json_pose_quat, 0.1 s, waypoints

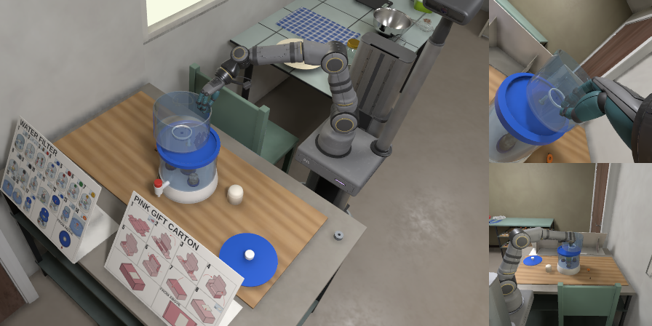R 453 -359 302, 37 -3 -93, 91 -17 37, 0, tips 14 32 104, 19 43 105, 5 43 105. Base. Camera 1317 350 1317, -57 -34 -75, -61 78 11
{"arm": {"position": [0.453, -0.359, 0.302], "rotation": [0.130, 0.754, 0.630, 0.135], "gripper": 0.000, "thumb": [0.014, 0.032, 0.104], "index": [0.019, 0.043, 0.105], "middle": [0.005, 0.043, 0.105]}, "base": [0.000, 0.000, 0.000]}

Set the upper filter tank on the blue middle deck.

{"arm": {"position": [0.452, -0.330, 0.304], "rotation": [0.132, 0.754, 0.634, 0.113], "gripper": 0.001, "thumb": [0.018, 0.051, 0.096], "index": [0.018, 0.035, 0.102], "middle": [0.004, 0.035, 0.100]}, "base": [0.001, 0.000, 0.000]}
